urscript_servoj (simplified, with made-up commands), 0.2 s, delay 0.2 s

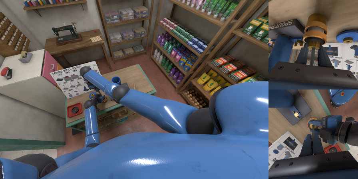R joints -40 58 33 0 -91 -34, 577 194 233, 0 0 -100, -96 28 0, 9. L joints 5 -1 93 23 -53 -33, 578 193 109, 66 -25 -71, 35 94 0, 30. Torso joints 820. Base. Camera 98 -16 901, 51 -13 -85, -24 -97 0
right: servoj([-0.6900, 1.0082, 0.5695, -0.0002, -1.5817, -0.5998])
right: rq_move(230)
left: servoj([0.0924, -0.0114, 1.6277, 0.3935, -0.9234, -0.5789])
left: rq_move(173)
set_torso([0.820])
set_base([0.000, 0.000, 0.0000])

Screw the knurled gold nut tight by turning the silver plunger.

right: servoj([-0.6925, 1.0042, 0.5806, -0.0038, -1.5852, -1.4239])
right: rq_move(242)
left: servoj([0.0941, -0.0118, 1.6288, 0.3960, -0.9261, -0.5796])
left: rq_move(255)
set_base([0.000, 0.000, 0.0002])
